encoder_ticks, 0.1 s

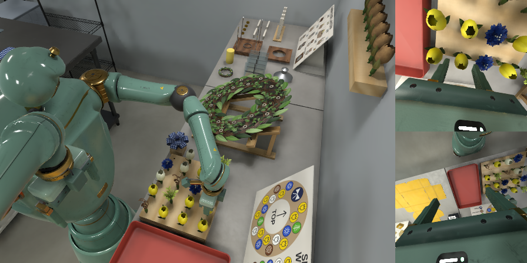R joints 134 42 -79 115 -99 138 -149, 308 -165 432, 0 0 -100, 0 100 0, 110. L joints 96 15 -103 70 126 -96 84, 541 79 101, -6 1 -100, -1 100 1, 54. Torso joints 351. Base. Camera 662 -338 971, -24 62 -75, 94 35 -1
3572,2524,1151,3360,916,3616,353,110,3142,2214,879,2849,3478,955,3009,54,351,0,0,2048

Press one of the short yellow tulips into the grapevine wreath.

3572,2524,1150,3360,916,3616,353,110,3134,2216,877,2850,3468,962,3007,54,351,0,0,2048
